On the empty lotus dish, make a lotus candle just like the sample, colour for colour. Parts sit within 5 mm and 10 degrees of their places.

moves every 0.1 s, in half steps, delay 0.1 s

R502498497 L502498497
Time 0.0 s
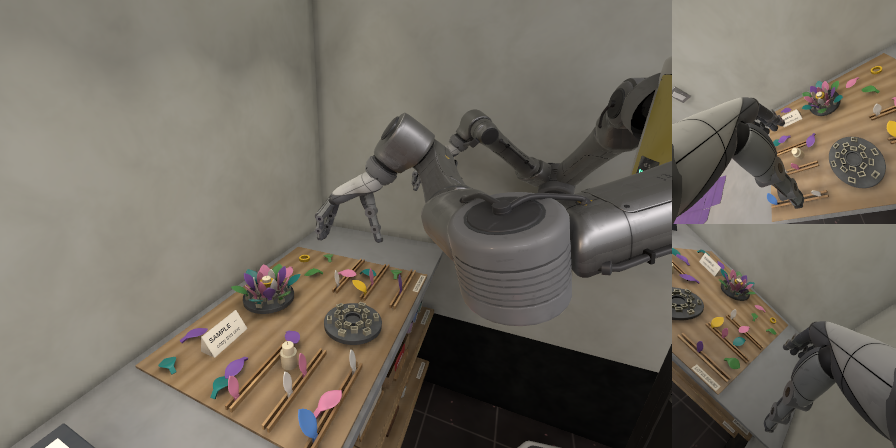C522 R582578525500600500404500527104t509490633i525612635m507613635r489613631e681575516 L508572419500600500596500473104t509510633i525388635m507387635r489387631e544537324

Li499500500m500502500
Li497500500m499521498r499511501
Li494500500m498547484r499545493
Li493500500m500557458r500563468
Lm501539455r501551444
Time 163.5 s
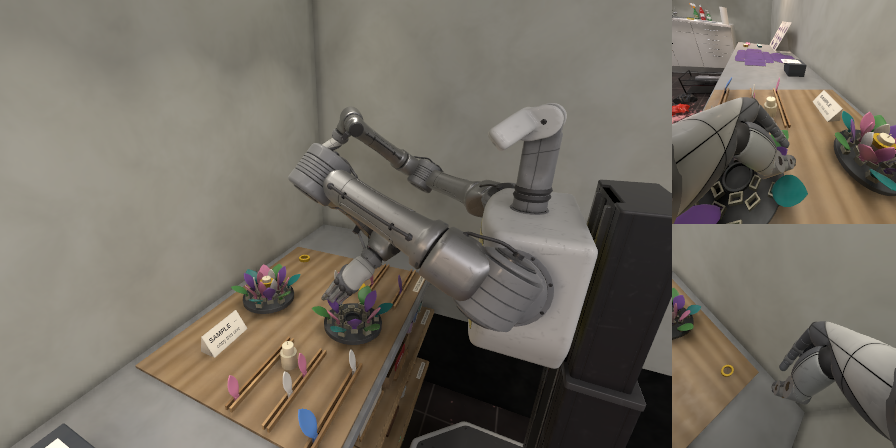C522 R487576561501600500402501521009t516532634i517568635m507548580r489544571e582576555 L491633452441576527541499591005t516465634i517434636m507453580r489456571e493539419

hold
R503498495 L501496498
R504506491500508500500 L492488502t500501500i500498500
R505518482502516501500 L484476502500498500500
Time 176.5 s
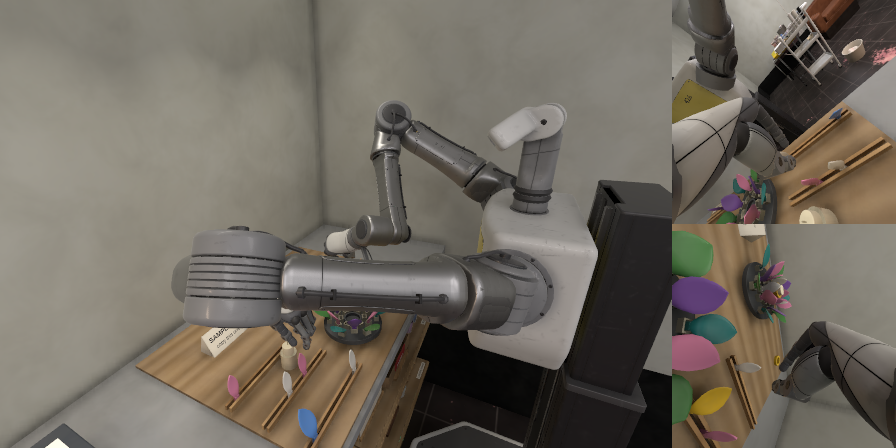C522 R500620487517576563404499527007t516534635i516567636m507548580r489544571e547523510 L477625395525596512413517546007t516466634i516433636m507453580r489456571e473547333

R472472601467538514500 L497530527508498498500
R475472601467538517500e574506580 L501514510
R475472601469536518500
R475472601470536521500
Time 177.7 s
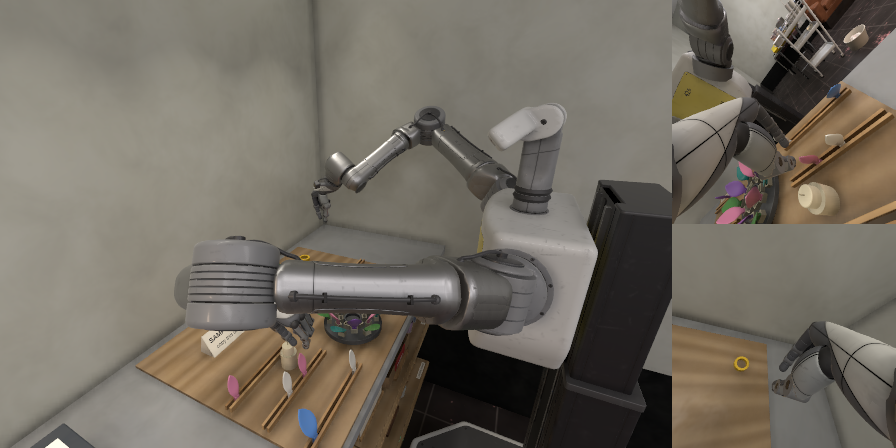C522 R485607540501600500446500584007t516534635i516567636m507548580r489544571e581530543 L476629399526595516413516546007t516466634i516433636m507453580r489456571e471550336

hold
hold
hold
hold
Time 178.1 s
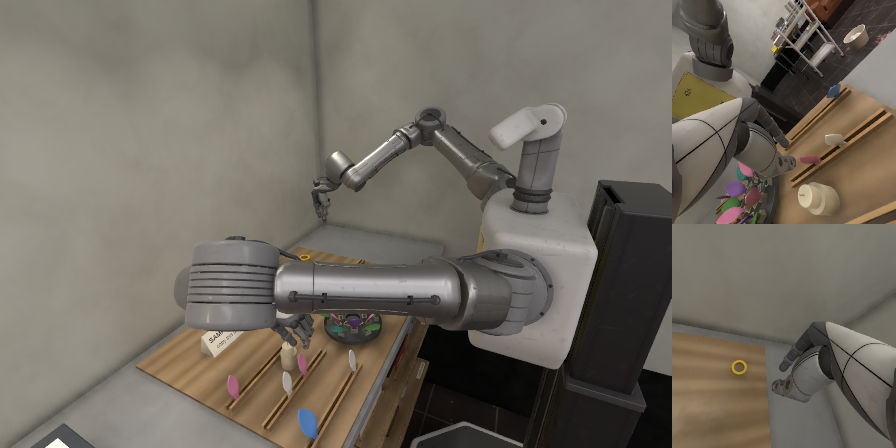C522 R484607540501600500447500585007t516534635i516567636m507548580r489544571e581530543 L476629399526595516413516546007t516466634i516433636m507453580r489456571e471550336

hold
R501498498
R501498496
hold
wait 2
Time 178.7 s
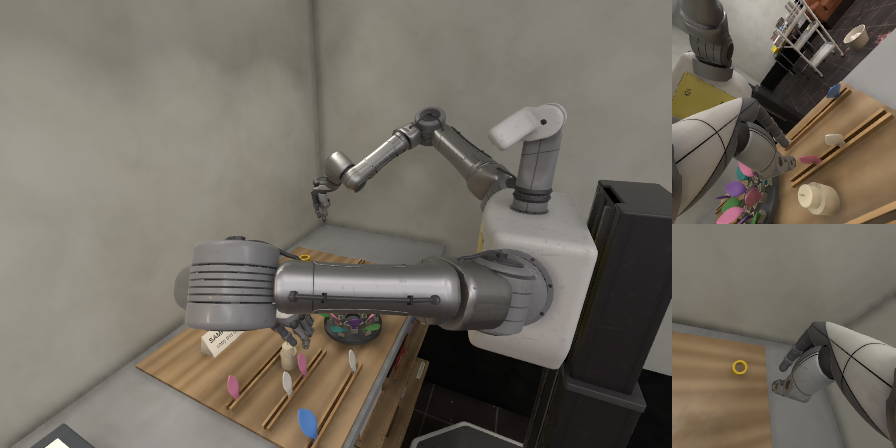C522 R484607540501600500447500585007t516534635i516567636m507548580r489544571e581530543 L476629399526595516413516546007t516466634i516433636m507453580r489456571e471550336

L503520499
L503540499e492516516
L503548499
L503540499
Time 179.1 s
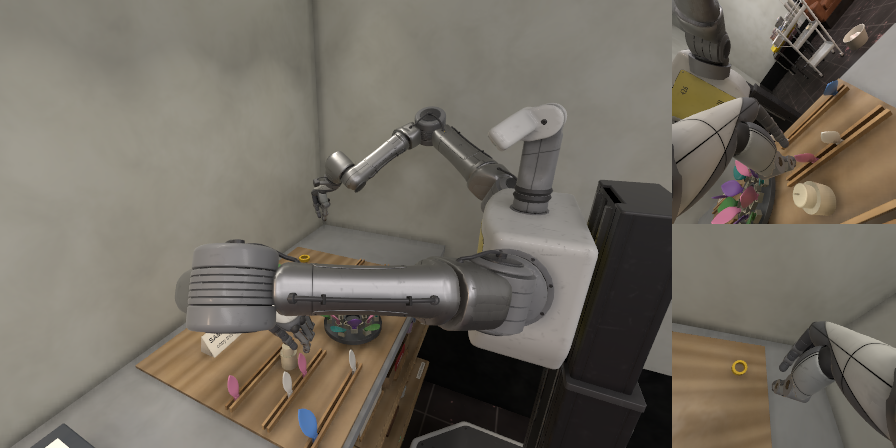C522 R484607540501600500447500585007t516534635i516567636m507548580r489544571e581530543 L476635399526595516413516546007t516466634i516433636m507453580r489456571e470553337

L503528499502500501500
L503514499
L503506499
hold
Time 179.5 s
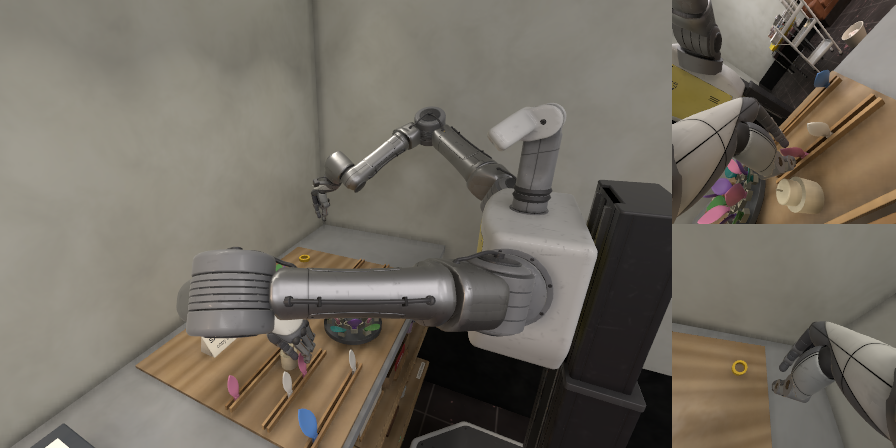C522 R484607540501600500447500584007t516534635i516567636m507548580r489544571e581530543 L476640399526595516413516546007t516466634i516433636m507453580r489456571e470555338

hold
hold
Lt501496500i501504500
Lt501495500i501505500
Lt501495500i501505500
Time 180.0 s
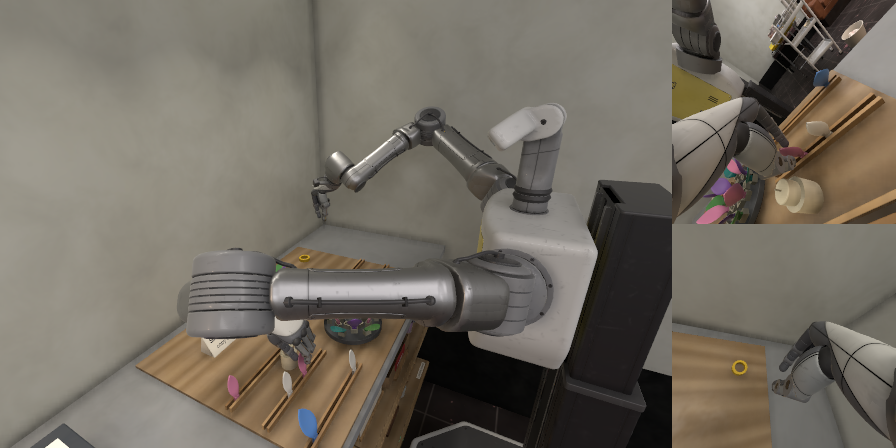C522 R484607540501600500447500584007t516534635i516567636m507548580r489544571e581530543 L476640399526595516413516546004t516464634i517435636m507453580r489456571e470555338

Lt501496500i500505500
Lt501496500i500505500
Lt500496500i500506500
Lt501496500
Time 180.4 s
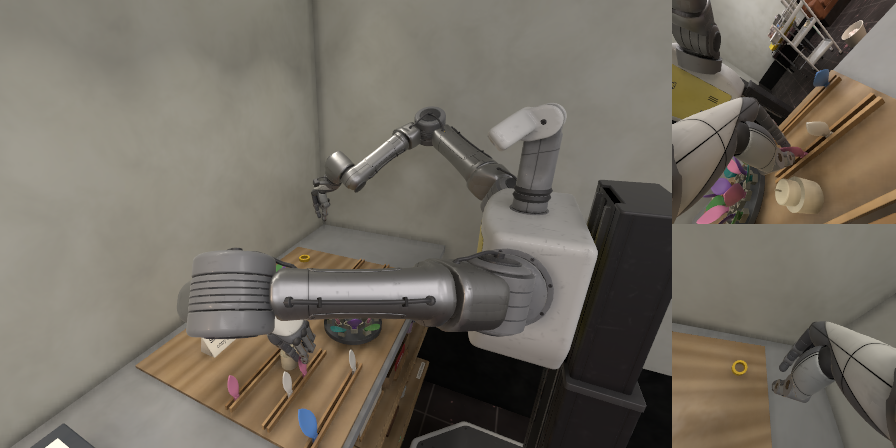C522 R484607540501600500447500584007t516534635i516567636m507548580r489544571e581530543 L476640399526595516413516546000t517459634i517440636m507453580r489456571e470555338

Lt500497499i501504498
Lt501493497i502508496m500500497r500500497
Lt500493497i501507497
Lt501492498i501508498m500500496r500500497
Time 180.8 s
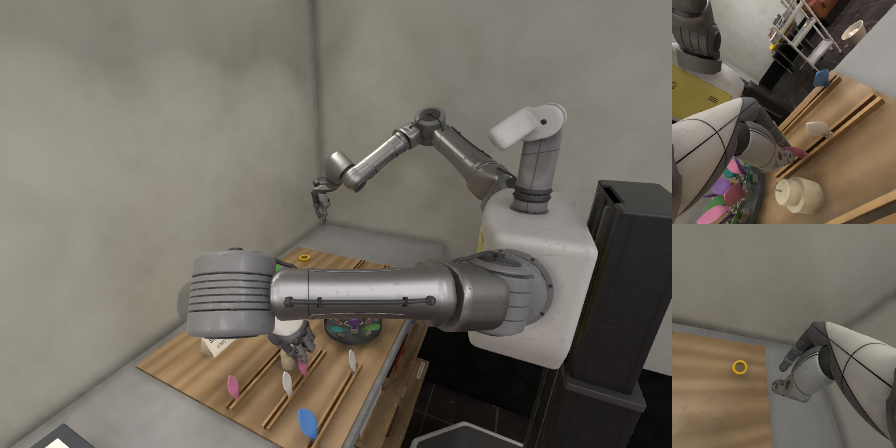C522 R484607540501600500447500584007t516534635i516567636m507548580r489544571e581530543 L476640399526595516413516546000t517458634i518442635m507453578r489456569e470555338

Lt501493498m500500497r500500497
L501492498t501493498m500500497r500500497
L501480498t501493498m500500497r500500497
L505464503500506500500
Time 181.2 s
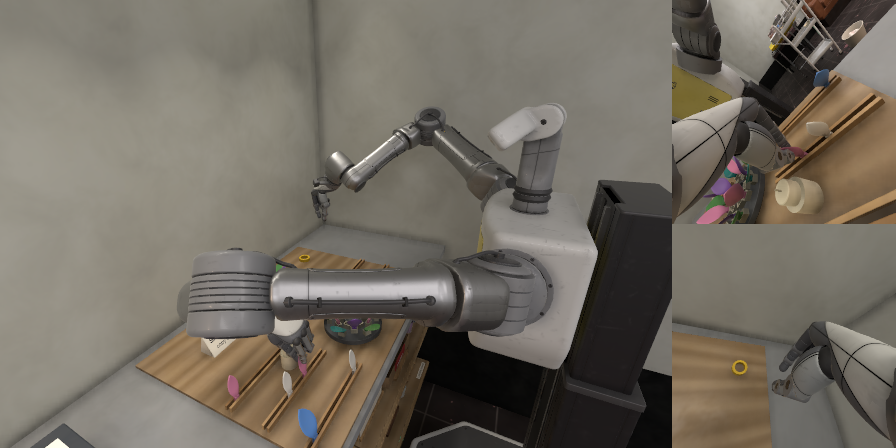C522 R484607540501600500447500584007t516534635i516567636m507548580r489544571e581530543 L476640399526595516413516546000t517458634i518442636m507453574r489456565e470554337

L512448510500516500500t501492498m500500497r500499498
L520438520500530500500
L528438530499546502500
L534442539499558502500t501493497m500499498r500499498e496464579
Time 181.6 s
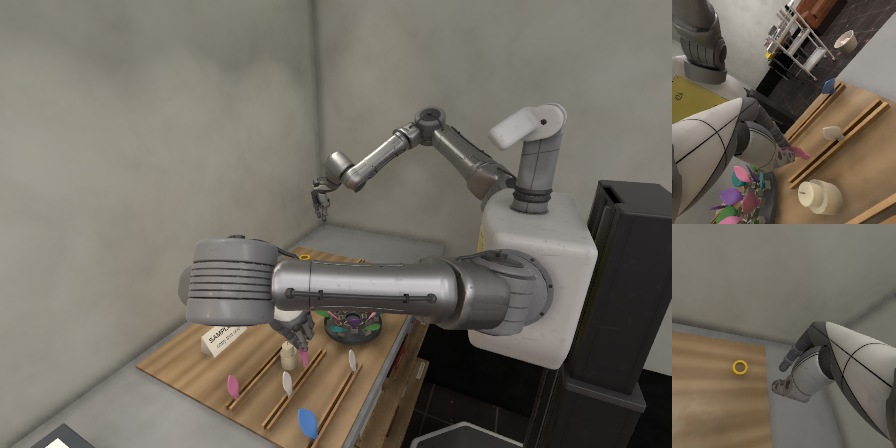C522 R484607540501600501447500585007t516534635i516567636m507548580r489544571e581530543 L479629402528595513420515559000t517458635i518442636m507453571r489455563e470549343

L538448541499562502500e500462588
L538454541500564500500
R503498499 L538460541500564500500
L539466540500564500500
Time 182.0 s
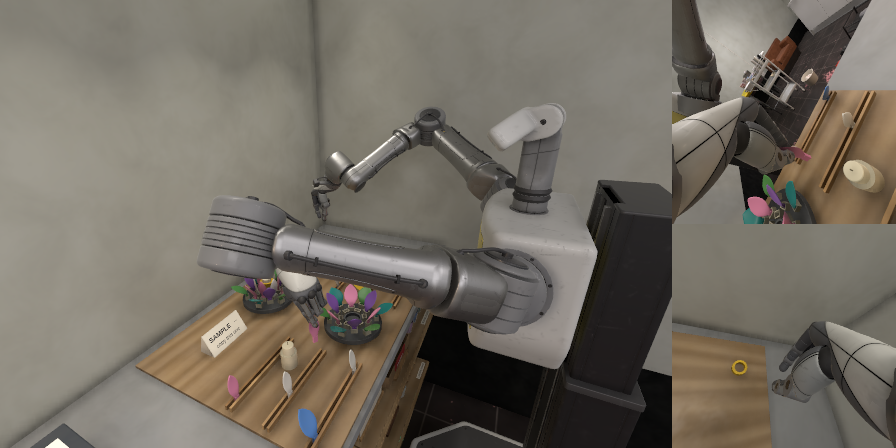C522 R484607540501600500447500585007t516534635i516567636m507548580r489544571e581530543 L486619410530595500454515587000t517458634i518442636m507452569r489455561e470541360

L539474540502564501500e521458592
L540482541502564501500e534440598
L540486541501564503500e540442596
L540492541502564501500e545452592
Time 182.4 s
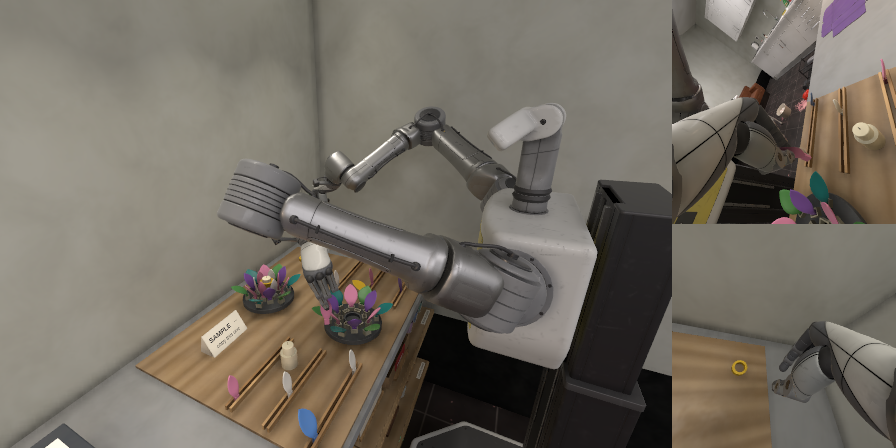C522 R484607540501600500447500585007t516534635i516567636m507548580r489544571e581530543 L494614418526596487498514599000t517458634i518442636m507452569r489455561e476531378

L540498538500564500500e547458586
L538500537500562500500e542470578
L540504538502562501500e536484569
L540508538503564499500e532492561
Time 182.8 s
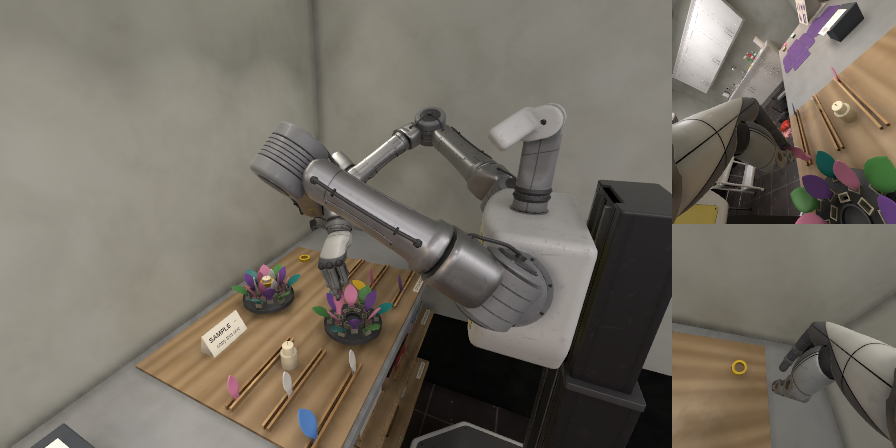C522 R484607540501600500447500585007t516534635i516567636m507548580r489544571e581530543 L501614426518596477542514590000t517458634i518442636m507452569r489455561e485524395

L541512536503564499500e531496559
L539518535503564499500e532498557
L539524535502564501500
L539528535503562499500
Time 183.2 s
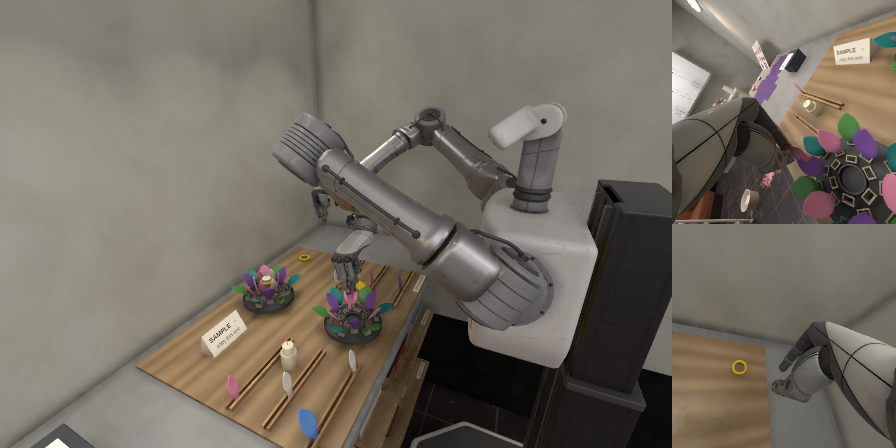C522 R484607540501600500447500585007t516534635i516567636m507548580r489544571e581530543 L509618434506596472578513562000t517458634i518442636m507452569r489455561e492523407

L540530533501562498500
L537532531501558498500
L533530526503550499500
L524526518503536499500
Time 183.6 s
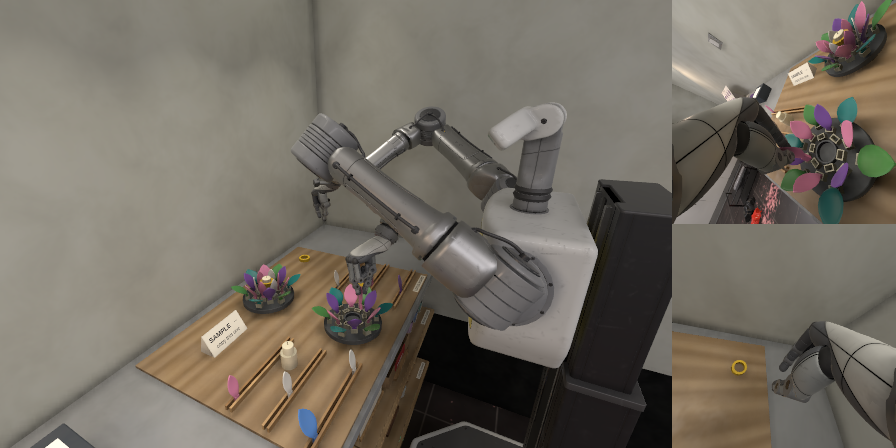C522 R484607540501600500447500584007t516534635i516567636m507548580r489544571e581530543 L516624442495596472596512523000t517458634i518442636m507452569r489455561e498525417

L513522509502522501500
L508518503502510501500
L503508499
L501500498501500498500
